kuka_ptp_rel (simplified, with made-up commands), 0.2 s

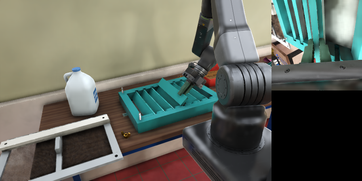R joints 20 48 102 49 61 -57, 402 -16 87, 0 71 -71, 0 -71 -71, 10. Torso joints 448. Base. Camera -301 420 533, 86 -25 -45, -33 -94 -9

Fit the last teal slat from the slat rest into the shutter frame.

PTP_REL {A1 0.71, A2 -3.51, A3 0.69, A4 -2.75, A5 -1.27, A6 2.21}
GRIP(0.0)
